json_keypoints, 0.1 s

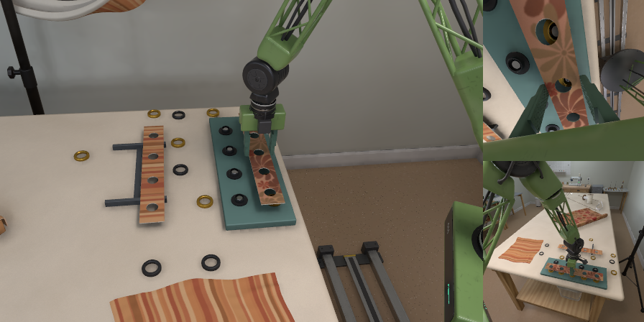R 691 -98 51, 1 0 -100, -89 -46 -1, 57. Base. Camera 436 830 784, 24 -74 -62, -94 -34 4
{"arm": {"points": [690.5, -98.4, 171.0, 725.3, -80.3, 51.2, 657.2, -116.1, 50.8]}, "base": [0.0, 0.0, 0.000]}

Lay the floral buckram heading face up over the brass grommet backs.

{"arm": {"points": [682.4, -103.4, 164.2, 715.0, -86.4, 44.3, 650.2, -120.4, 44.2]}, "base": [-0.1, 0.0, 0.000]}
